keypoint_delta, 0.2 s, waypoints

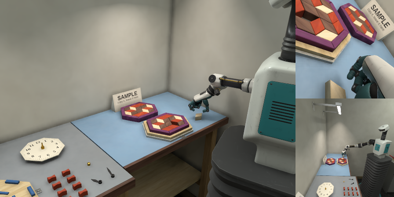R 317 685 1401, -1 100 0, -98 -1 22, 28, tips 16 17 107, 16 77 108, 6 43 74, -10 40 66, -21 39 59. Base. Camera 730, 1 39 92, 100 -2 0

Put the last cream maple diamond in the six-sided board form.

R503502501506500501498501504t500500500i499501500m500500500r500500500l500500499 B500500500
